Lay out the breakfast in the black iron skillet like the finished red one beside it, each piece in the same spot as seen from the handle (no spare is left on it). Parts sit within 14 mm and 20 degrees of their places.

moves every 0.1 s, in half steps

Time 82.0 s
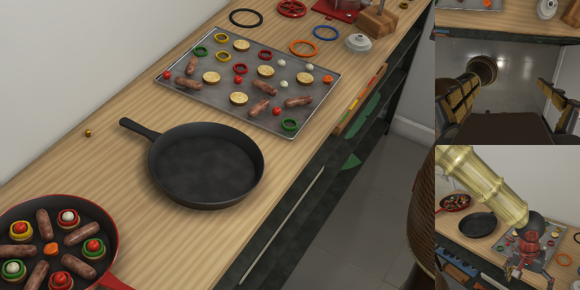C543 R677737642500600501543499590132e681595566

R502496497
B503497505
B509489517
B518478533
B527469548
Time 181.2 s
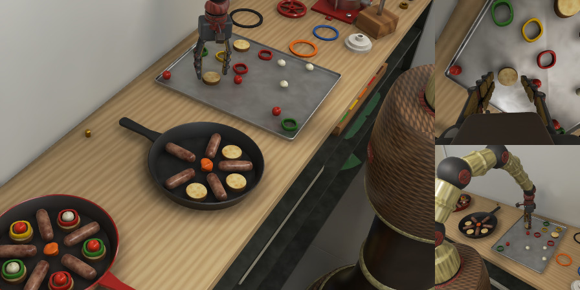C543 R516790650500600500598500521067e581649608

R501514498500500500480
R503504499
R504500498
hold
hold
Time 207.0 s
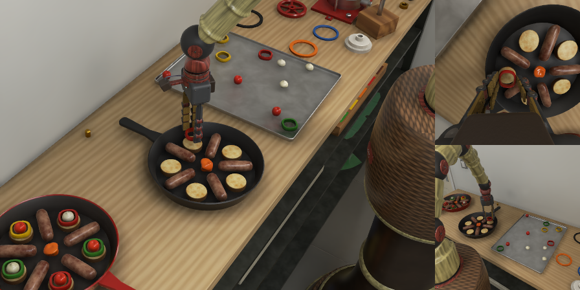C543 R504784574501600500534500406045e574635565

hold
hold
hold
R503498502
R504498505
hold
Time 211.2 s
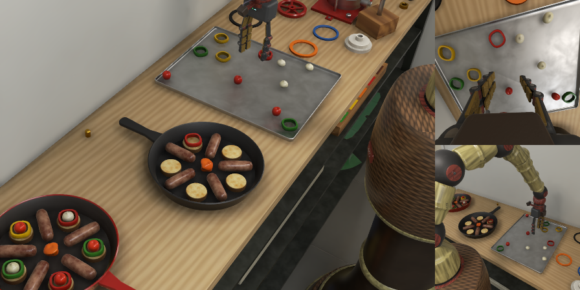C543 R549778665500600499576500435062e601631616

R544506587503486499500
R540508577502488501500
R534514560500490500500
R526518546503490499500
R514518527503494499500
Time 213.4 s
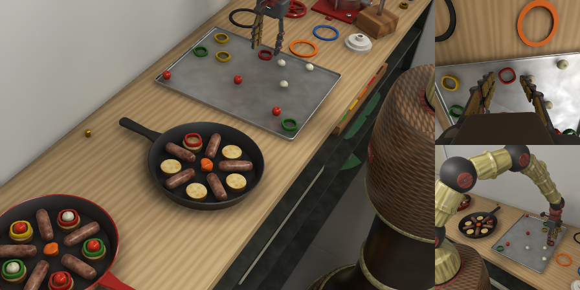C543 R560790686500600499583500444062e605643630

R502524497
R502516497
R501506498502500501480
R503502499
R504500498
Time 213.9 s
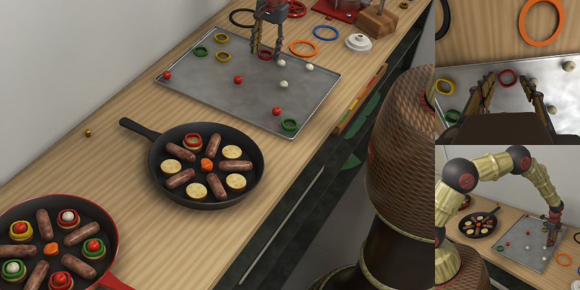C543 R560794686500600500583500444062e604646631

hold
hold
hold
hold
hold
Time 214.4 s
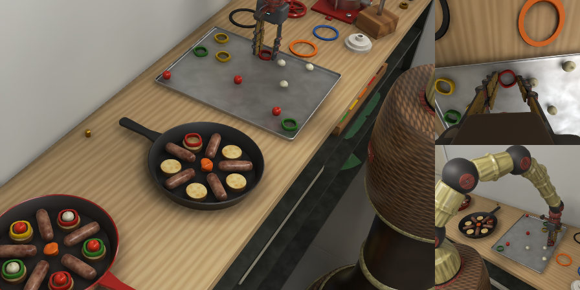C543 R560794686500600500583500444047e604646631

hold
hold
R501486498
R502472497
R500450493500498500500
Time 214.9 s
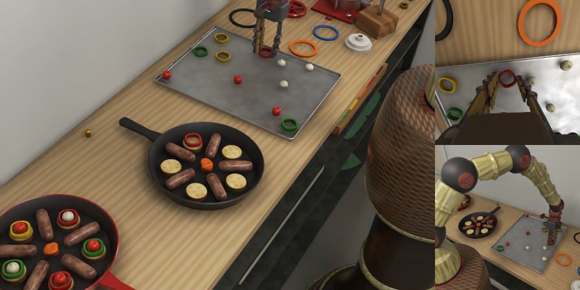C543 R560791686499600500583501445045e605645630

R497436482498492499500
R486436452498480499500
R475448420500468500500
R470466398501464498500
R467480392498462499500
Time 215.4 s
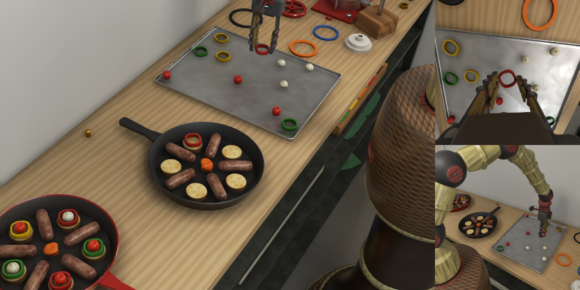C543 R554778668500600501594500466045e603631619

R467490392498462499500
R467494394497462501500
R468496393499462502500
R468494393499462502500
R469496391498464499500
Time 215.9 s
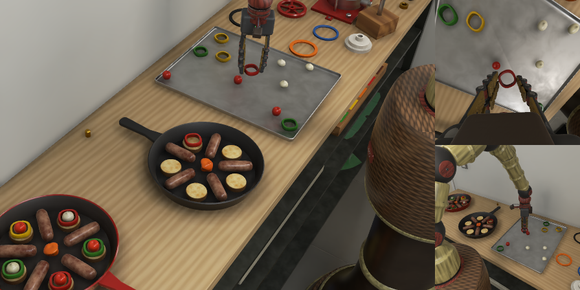C543 R544777639500600501600500501045e597625603

R467496392498464499500
R467498392497462501500
R467498392497462501500
R467496392499462502500
R467496392499462502500
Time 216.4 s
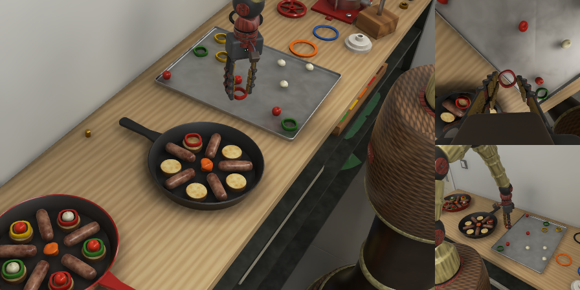C543 R534777611500600501593499536045e591623588

R468496393497462501500
R467496392497462501500
R464496392499462502500
R466496393499464502500
R466498393497464501500
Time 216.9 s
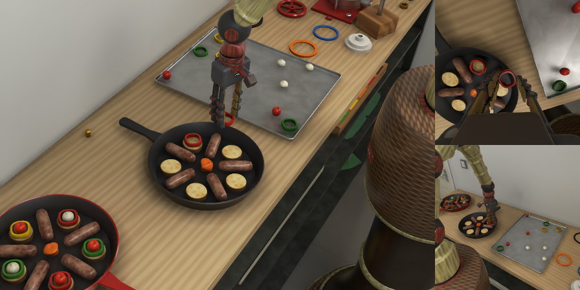C543 R525777582500600501576499566045e586623571

R466498393497462501500
R466496393497462501500
R466496393497462501500
R467500394500462500500
R466502396499464502500
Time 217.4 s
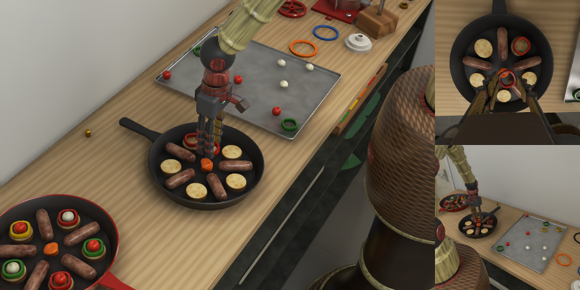C543 R515778552500600501548499588045e581626554

R469504403497466501500
R472508414497468501500
R478512431497474501500
R482514448497480501500
R491516469499486502500
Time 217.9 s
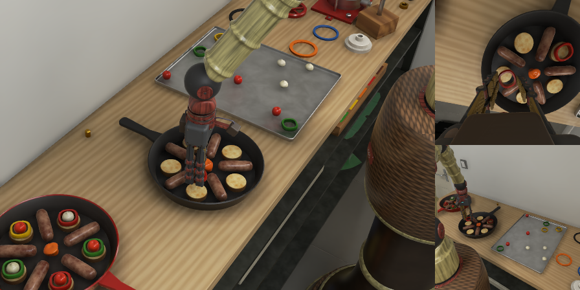C543 R508782532501600500525500597045e576632542

R498516487499490502500
R501506498
R502498501
hold
hold
hold
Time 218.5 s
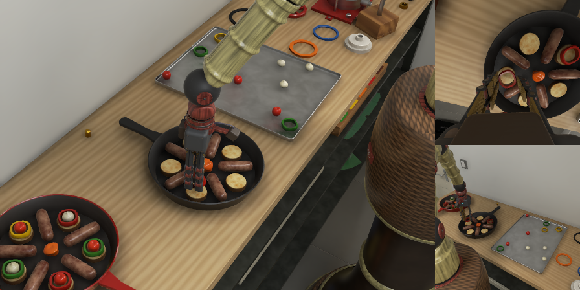C543 R507783531500600500522500598045e575634541

hold
R503498507
hold
hold
hold
R504502498
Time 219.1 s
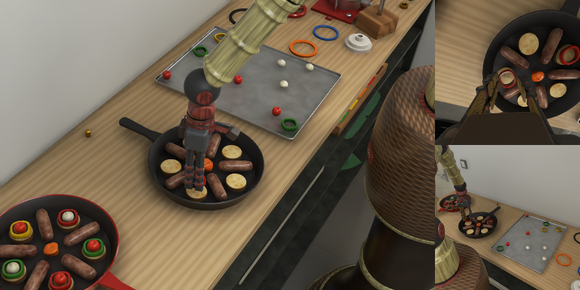C543 R508784532500600500522500598045e575634541

R507508497
R505518499
R504522500
R503520502
R502510501500500500510
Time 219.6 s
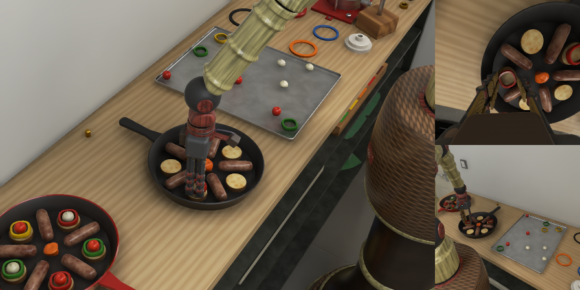C543 R508789531500600500522500598045e574637541

R502502501500500500508
hold
hold
hold
hold
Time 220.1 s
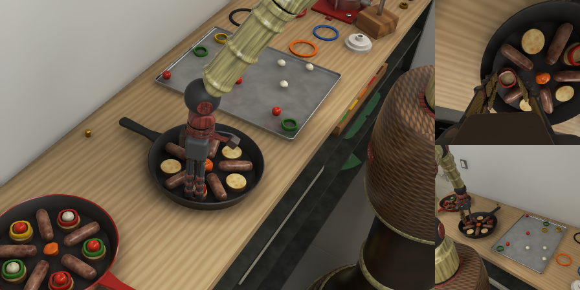C543 R508790531500600500522500598053e573638541

hold
R503486502
R502474504500500500506
R501458517
R502448536
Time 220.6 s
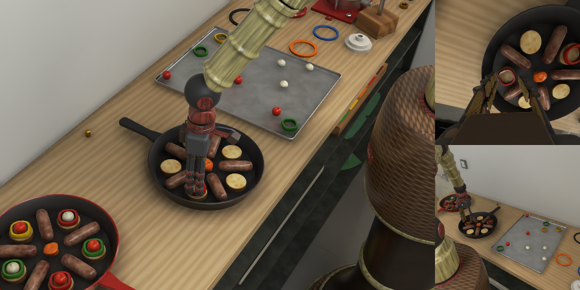C543 R508785532500600500522500598053e575635541

R501452568
R501466596
R502482610500498500500
R498488613500498500500
R500494614
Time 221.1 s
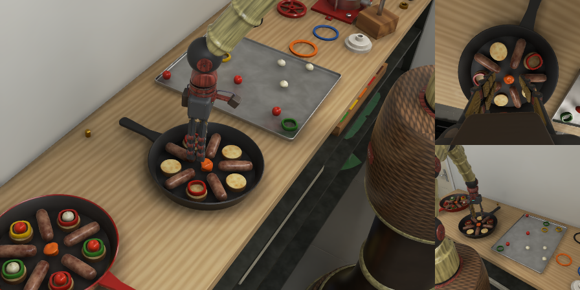C543 R508778553500600500521500598059e577629556

R500496614
R501496612
R501496612
R501496615502498501500
R501498615
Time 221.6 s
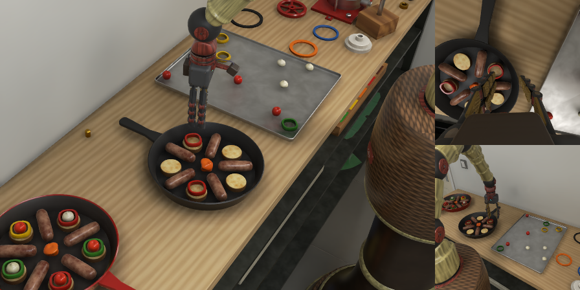C543 R508777587500600500520500598059e578630572

R500498614
R501498612
R498496613
R501498612500498500500
R499496611
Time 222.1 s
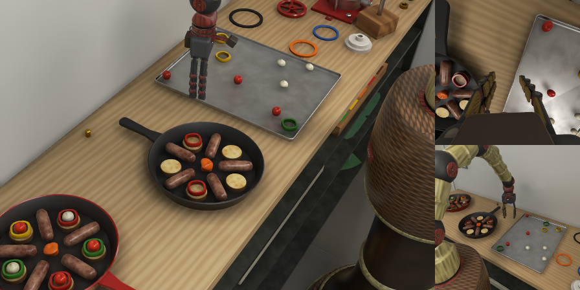C543 R508778618500600499519501598059e578636589

R501496612
R499496611
R500496609
R500496609
R502498610502498501500
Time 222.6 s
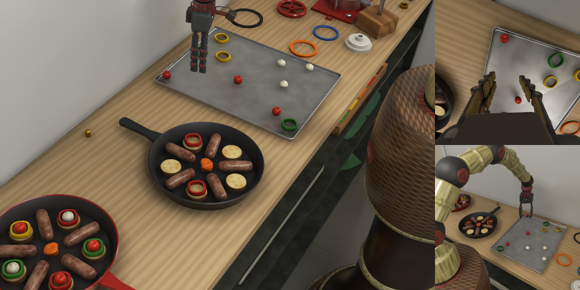C543 R508778649500600499519501598059e580645605

R500498609
R500500609
R500504602
R501510592
R501514573
